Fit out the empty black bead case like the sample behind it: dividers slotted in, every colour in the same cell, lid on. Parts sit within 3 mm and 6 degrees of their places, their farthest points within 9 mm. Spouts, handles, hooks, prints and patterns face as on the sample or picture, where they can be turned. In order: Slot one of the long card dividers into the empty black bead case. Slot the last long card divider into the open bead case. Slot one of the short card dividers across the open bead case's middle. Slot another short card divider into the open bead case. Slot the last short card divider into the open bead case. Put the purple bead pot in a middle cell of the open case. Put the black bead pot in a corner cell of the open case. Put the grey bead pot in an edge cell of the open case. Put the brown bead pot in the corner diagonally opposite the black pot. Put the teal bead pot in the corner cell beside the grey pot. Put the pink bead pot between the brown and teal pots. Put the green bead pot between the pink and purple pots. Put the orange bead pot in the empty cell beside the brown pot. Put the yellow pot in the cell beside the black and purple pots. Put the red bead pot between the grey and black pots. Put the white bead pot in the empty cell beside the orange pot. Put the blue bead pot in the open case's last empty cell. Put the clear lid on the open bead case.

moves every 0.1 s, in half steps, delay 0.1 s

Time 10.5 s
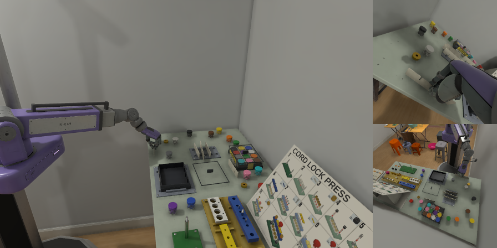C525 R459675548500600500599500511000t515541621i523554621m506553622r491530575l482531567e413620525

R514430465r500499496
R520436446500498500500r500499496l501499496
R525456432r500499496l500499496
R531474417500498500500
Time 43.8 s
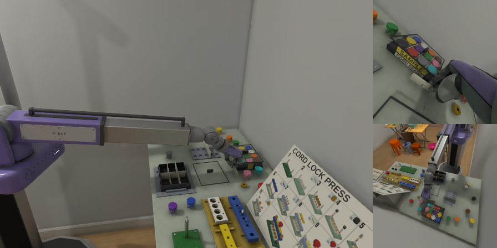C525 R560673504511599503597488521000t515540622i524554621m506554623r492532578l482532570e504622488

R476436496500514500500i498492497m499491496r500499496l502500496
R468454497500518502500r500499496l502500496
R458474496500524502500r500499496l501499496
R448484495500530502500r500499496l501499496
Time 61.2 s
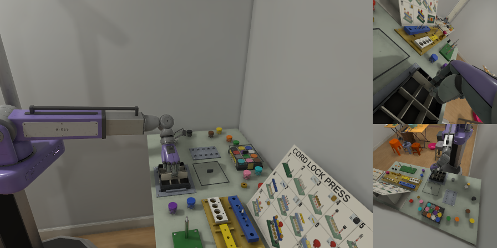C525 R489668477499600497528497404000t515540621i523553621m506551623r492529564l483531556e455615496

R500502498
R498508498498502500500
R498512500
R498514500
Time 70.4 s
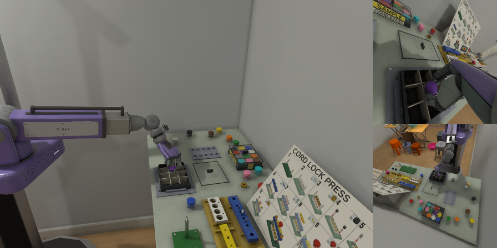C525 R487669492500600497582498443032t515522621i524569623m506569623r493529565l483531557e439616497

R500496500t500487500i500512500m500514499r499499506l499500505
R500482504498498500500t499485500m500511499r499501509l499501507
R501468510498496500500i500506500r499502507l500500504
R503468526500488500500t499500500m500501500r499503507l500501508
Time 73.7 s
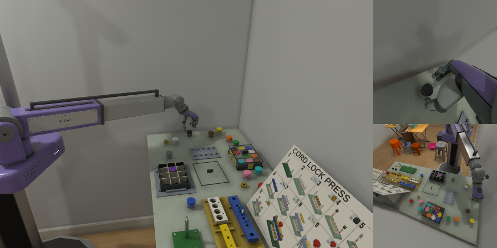C525 R508668594500600500576500564053t515513622i524581623m506582623r491531578l482532570e469615558

hold
hold
R498510498t500502500i500497500m500497500
R498522498t500504500i500495500m500495500
R498526498m500495500
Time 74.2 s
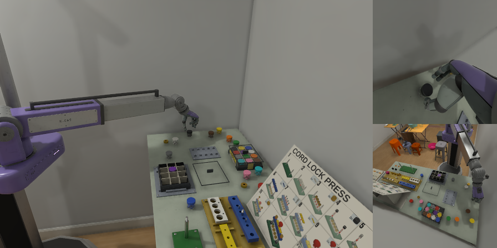C525 R508668594500600500576500564053t515514622i524581623m506581623r491531578l482532570e469615558

R498522498t500503500i500495500m500495500
R498514498t500502500i500495500m500495500
Ri500495500m500495500
Rt500502500i500495500m500495500
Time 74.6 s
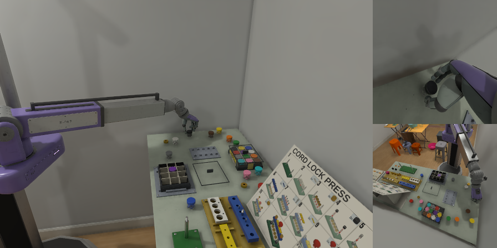C525 R508673594500600500576500564042t515517622i524575623m506575623r491531578l482532570e469620558

R498496500t500503500i500494500m500495500
Rt500504500i500494500m500495500
Rt500504500i500494500m500495500
Rt500505500i500494500m500495500
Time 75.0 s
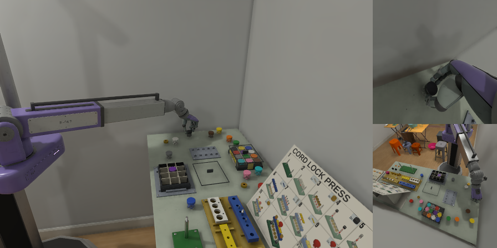C525 R508673594500600500576500564033t515520622i524568623m506569623r491531578l482532570e469620558

R498494498t500499500i500499500m500495500
R497478494t500505499i499496499m500498499
R495458487502498500500t501513497i499493499m500496498r500499497l501500498
R491440473502494500500t502521495i499490498m499494497r500499496l502499496
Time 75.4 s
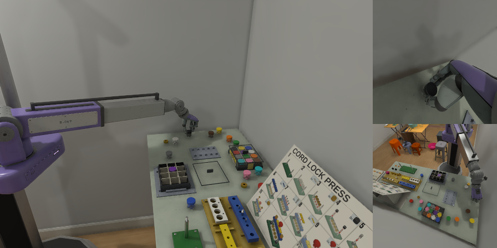C525 R508672594500600500576500564031t515519622i524566623m506565623r491531578l482532570e469618558

R484432456500490500500t502516496i499492498m500495498r500499496
R478442439500486500500t502516496i499490498m500493497r500499496l502500496
R473460429500482500500t502517496i498489498m500492497r500499496l502500496
R469476412500478500500t502519495i498488497m499491497r500499496
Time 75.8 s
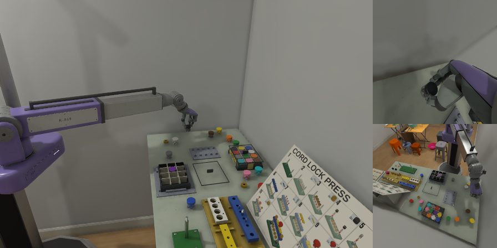C525 R505660586500600500572500569029t515522622i524565623m506566623r492530574l483531566e467608549

R464484400500476502500t502521494i498487497m499490496r500499496l501499496
R461490391500476502500r500499496l500499496
R461492391500474500500i498488497m500491497r500499496
R463494394498474500500r500499496l500500498
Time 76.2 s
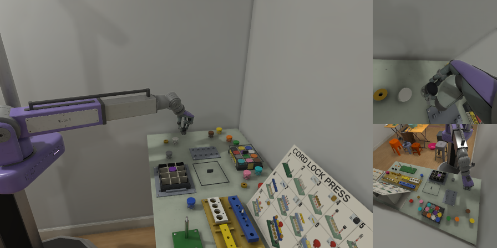C525 R498656566500600500560500580028t515522622i525564623m506565622r492529570l484530561e463605529

R463496394498474502500r500499496l500501498
R461498391500474502500
R461500391500474502500
R463504394500476502500r500500497
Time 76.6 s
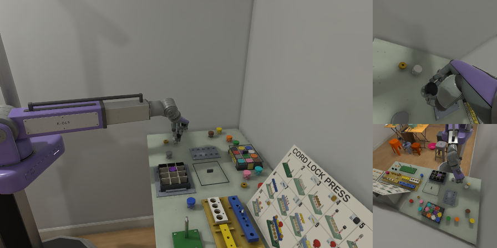C525 R491655544501600500544499590028t515522622i524564623m506565623r492528566l483531557e458604508

R463506394498476502500
R463508392498474502500
R463508394498474502500
R464510396500476502500
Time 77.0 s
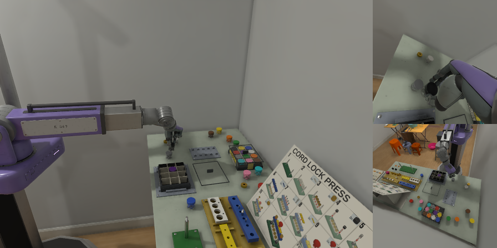C525 R484656525500600500529500596028t515522622i524564623m506565623r492528565l483531557e454605488

R466510402500478502500
R474508423498482502500
R481504448498488500500
R491502473498494500500
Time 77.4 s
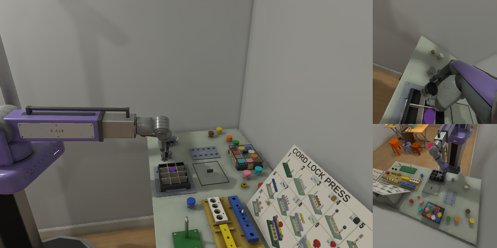C525 R476658504500600501511499599028t515522622i524564623m506565623r492528565l483531557e452607472

Rt504522494r500501498
hold
hold
R498508502500500502500
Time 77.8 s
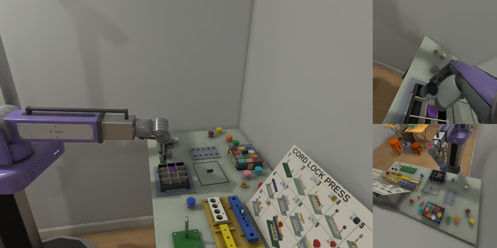C525 R475659500500600500509500600028t515522622i524565623m506565623r492528564l483531557e451607470

R498518504
R498528504
R498534500
R498534500
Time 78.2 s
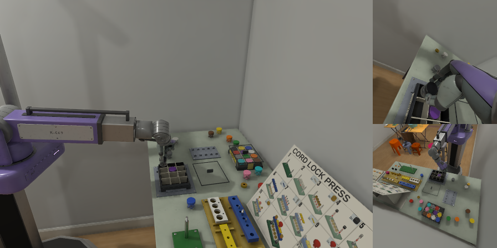C525 R475662501499600500509500600028t516522622i524565623m506565623r492529564l483531557e452610470

R498532498
R498518498
hold
hold
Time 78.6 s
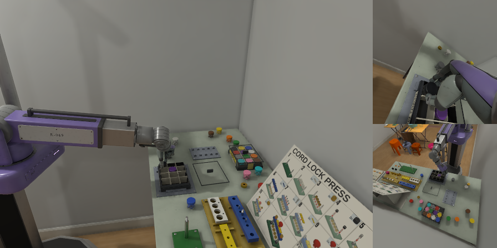C525 R475669501499600500509500600028t516522622i524565623m506565623r492529564l483531557e452616470

hold
R498500500t501511498i499494499m500495499r500500499
Rt501500500i501500500m500499500r500500501
Rt500499500i500501500m500501500r499500500
Rr500500499
Rt500500499i499501500m500501500r500500499
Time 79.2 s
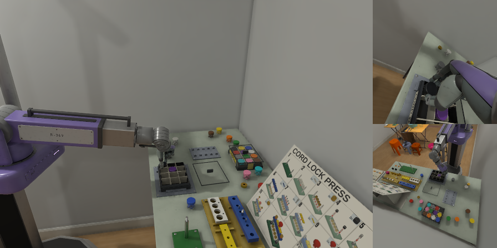C525 R475669501499600500509500600031t516520622i525566623m506566623r492529565l483531557e452616471

Rt500499500m500501500
Rt500496500i500505500m500506500r500500501
R498492498t499493500i500511500m500511500r499501506l499501504
R500478500t499491500i500514500m500513500l500500508
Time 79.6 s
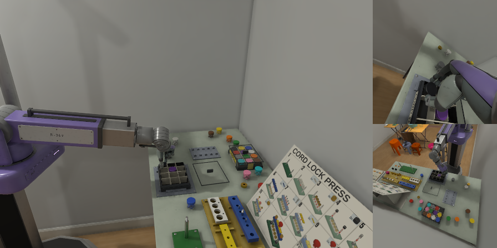C525 R475669501499600500509500600034t516519622i524568623m506568623r493528565l483531557e452616471

R499468506500504500500t499494500l499500510
R502470518500510500500t500498500i499505500r500502507l500500506
R503480530500516500500t500502500r500502506l500502504
R507492547500524500500r500501503l500501502
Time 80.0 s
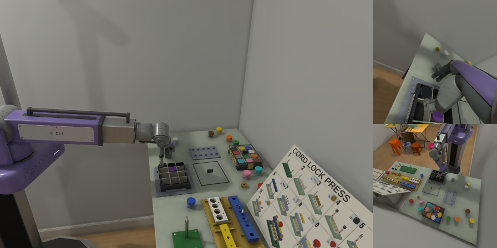C525 R475665503499600500512500599055t515511622i524581623m506581623r492530572l482531565e451612472

R510498561500530500500r499501503l500501504
R511502573500536498500t500501500
R511504573502538498500l500500502
R511506571502536498500l500500501
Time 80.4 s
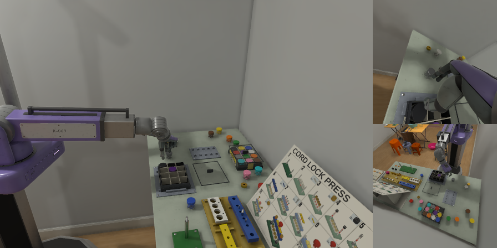C525 R478664515499600499532501595053t515513622i524582623m506581623r491531578l482532569e448611483

R509508567500534498500l500500501
R506510555500528498500
R504510537502518498500
R502506516502510498500
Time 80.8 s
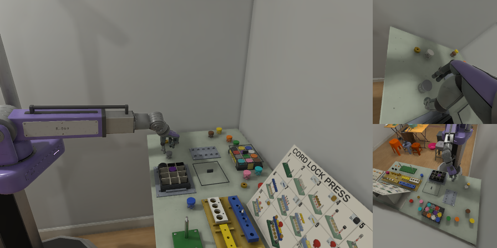C525 R480666529499600499554501584053t515513622i524582623m506581623r491532578l482532570e445613496

R500502504
hold
hold
R498510498t500502500i500503500m500498500
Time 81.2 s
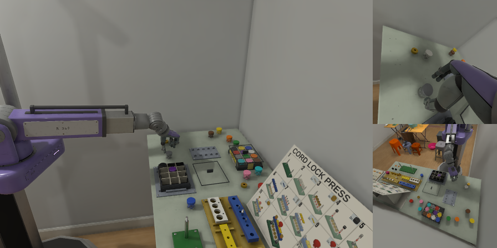C525 R480667532500600500557500582053t515513622i524582623m506581623r491532578l482532570e444614498

R498522498t500505500i500500499m500494500
R498528498
R498524498i500499500m500494500
R498514498i500497500m500494500
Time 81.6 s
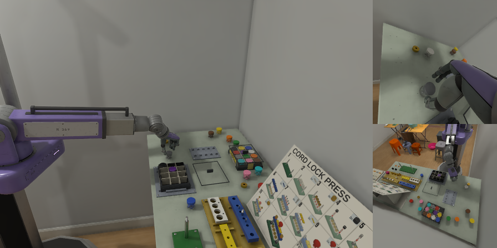C525 R480671532500600500557500582047t515517622i524582623m506577623r491532578l482532570e444617498

Ri500494500m500494500
Rt500501500i500497500m500494500
Rt500502500i500496500m500494500
Rt500504500i500495500m500494500
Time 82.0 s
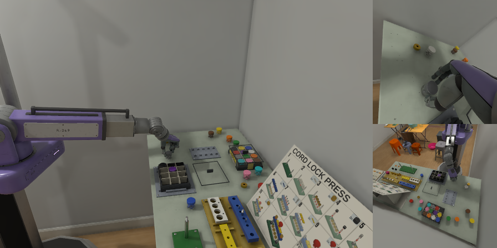C525 R480673532500600500557500582040t515519622i524577623m506570623r491532578l482532570e444619498

Rt500504500m500494500
Rt500500499i500495500m500499500
R498494498i500495500
R498480496i500495500m500500499
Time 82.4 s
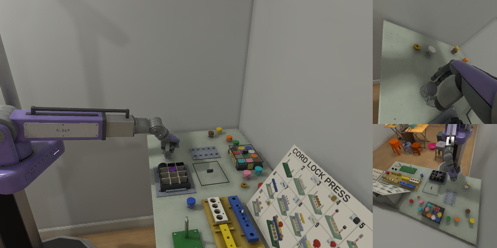C525 R480673532500600500557500582034t515520622i524573623m506565624r491532578l482532570e444619498

R499460490i500494500
R499440474t500500501i500495500
R497432455i500494500
R496442439i500494500
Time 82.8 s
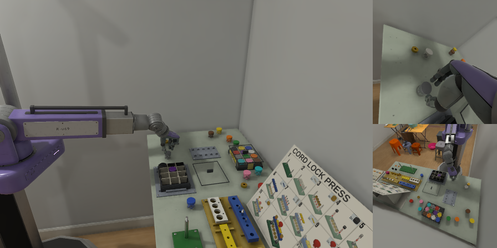C525 R480668530500600500557500582031t515520621i524567623m506565623r491532578l482532570e443613496

R497462427i500495499
R497480411i500495499
R496490397
R495498391i500499500
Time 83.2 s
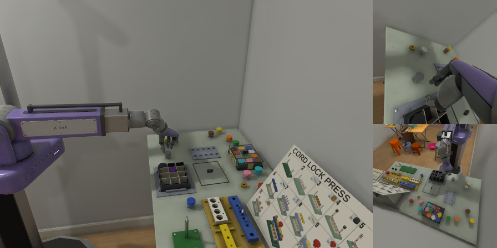C525 R480658515500600500557499582028t515520622i524559622m506565623r491532578l482532570e442606483

R497502391i500499500
R497504395i500497499
R496506403i500496499
R496506423i500496499
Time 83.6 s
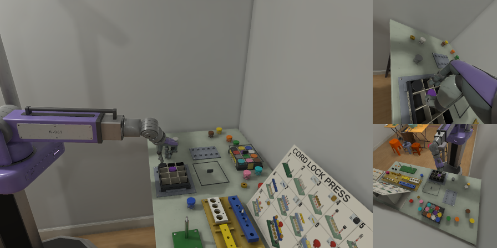C525 R479658492500600501557499582027t515520622i524557622m506565623r491532578l482532570e441606465

R497504447
R499502472t500505499i500501500m500499500
Rt500512498i499498500m500495499r500499498l501500499
Rt500504500i500499500m500499500r500500499l501500501
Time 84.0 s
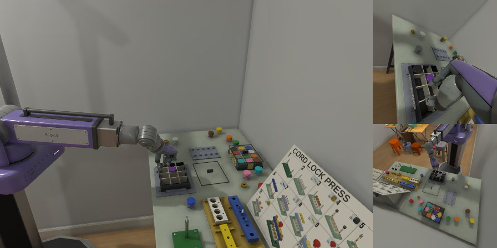C525 R479659481500600501557499582024t515520622i524554621m506565623r491532578l482532570e441607456

Rt500504500i500498499m500496500
Rt500504501m500496501
hold
Rt500506500m500495500
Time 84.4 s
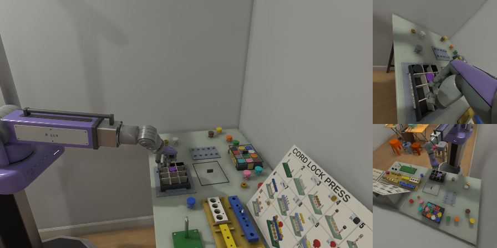C525 R479659480500600500557500582014t515528622i523552620m506561623r491532578l482532570e441607456

Rt500506500i500507503m500494500
Rt500506500m500494500
Rt500506500m500495500
Rt500506500i500499500
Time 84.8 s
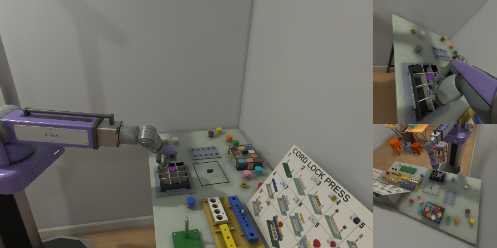C525 R479659480500600500557500582006t515535622i524557622m506554623r491532578l482532570e441607456

R497498506t499498500i500502501m500508500
R498502522t499493500i500505501m500512500
R500504544t500489500i500509501m500514500
R499508570t500488500i500511501m500512500
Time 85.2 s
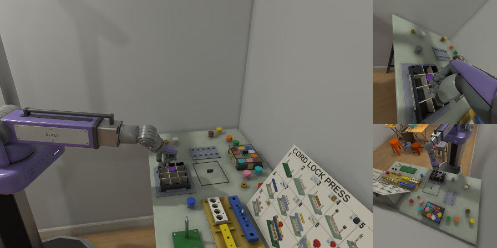C525 R479659482500600500557500582005t515538622i524559622m506556623r491532578l482532570e441607457

R499510590t500488500i500512501m500512500
R498512600t500488500i500512500m500512500
R499512604t500488500i500511500m500512500
R497512606i500508499
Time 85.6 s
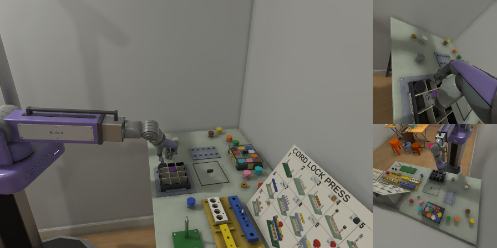C525 R479662500500600500557500582037t515522622i524574624m506574623r491532578l482532570e441609472

R498512602
R498512598
R499512584
R500514562
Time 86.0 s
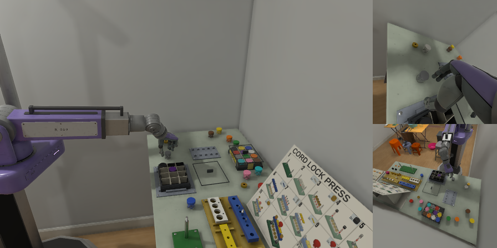C525 R479664519500600499557501582052t515514622i524581623m506581623r491532578l482532570e442612490

R498512538
hold
R498500504
hold
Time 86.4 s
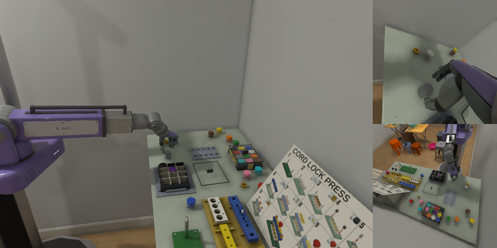C525 R479667531500600500557500582053t515514622i524582623m506582623r491532578l482532570e442614498

R500498498
hold
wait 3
R498510498t500504499i500496500m500496499
R498522498t500506499i500494500m500494499
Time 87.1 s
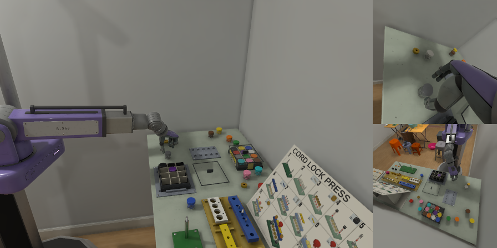C525 R479668531500600500557500582053t515514622i524582623m506582623r491532578l482532570e442614498

R498528498t500505500
R498524498i500495500m500495500
R500512498i500495500m500496500
R500504498m500496500
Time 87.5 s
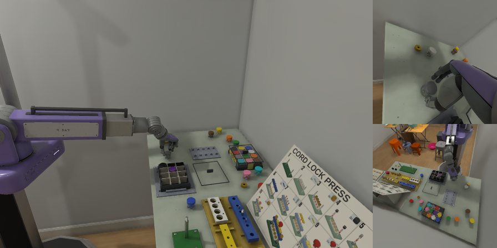C525 R479673531500600500557500582042t515519622i524576623m506576623r491532578l482532570e442619498

Rt500502500i500496500m500496500
R498498498t500504500i500496500m500496500
Rt500505500i500496500m500496500
Rt500505500i500496500m500496500
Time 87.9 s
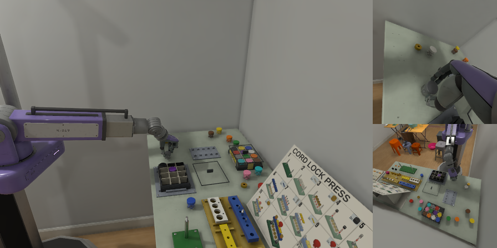C525 R479673531500600500557500582035t515520622i524571623m506570623r491532578l482532570e442619498

Rt500501500i500496500m500496500
R498494498t500504499i500499500m500499500
R499480494t501512497i499496499m500496499r500499497l501500498
R499462488t502520494i499493498m500493497r500499496l501499496
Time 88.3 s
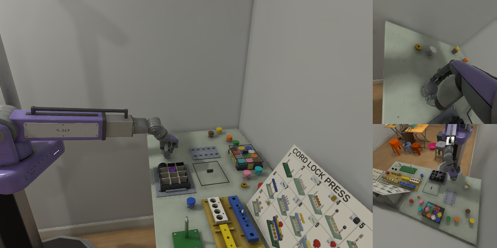C525 R479673531500600500557500582031t515522622i524568623m506568623r491532578l482532570e442619498

R499442474t502521494i499490498m500491497l502499496
R498430458i499488498m500490496r500499496l502499496
R498442441r500499496l502500496
R499462428r500499496l501499496
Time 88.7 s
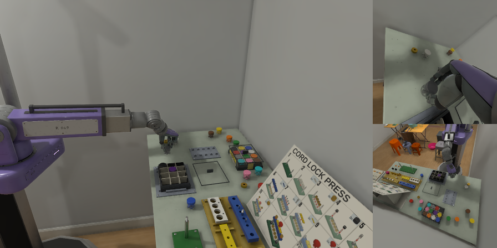C525 R479661525500600500557500582028t515525622i524568623m506568623r491531575l483531565e442610493

R499480411r500499496l501499496
R498490399r500499496l500499496
R499496391
R499500389r500499496
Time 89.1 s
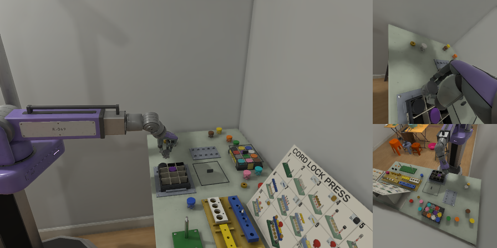C525 R479658506500600501557499582028t515524622i524568623m506567623r491529570l484530560e441606479

R499504395r500499496l500501499
R500506403
R500506424r500500496l500501499
R500504446
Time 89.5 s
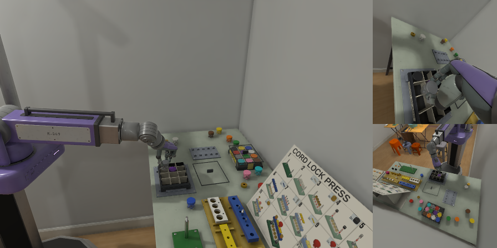C525 R479658487500600501557499582028t515524622i524568623m506567623r492528567l483530558e441607461

R499502472
Rr500500497
hold
R498498500498500500500
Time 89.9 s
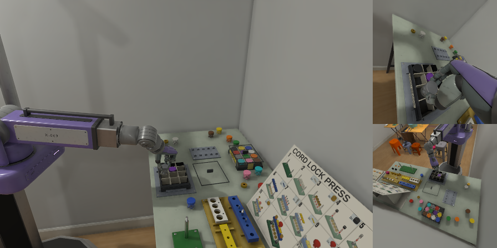C525 R479659480500600501557500582028t515524622i524568623m506567623r492529565l483531557e441607455

hold
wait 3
R498498500
R498498502
hold
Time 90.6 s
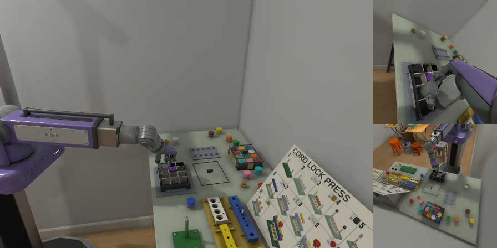C525 R479659480500600500557500582028t515524622i524568623m506567623r492528565l483531557e441607456

hold
hold
R500508498502500500500
R500520498504500502500
R500530498504500502500
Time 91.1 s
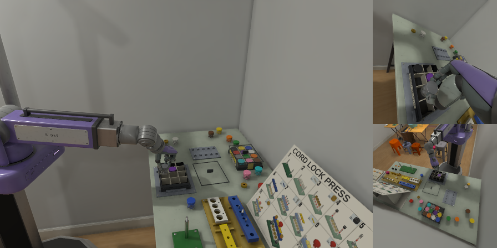C525 R479660481500600500557500582028t515524622i524568623m506567623r492528565l483531557e441608456

R500534498
R500534498
R498530498
R498518498
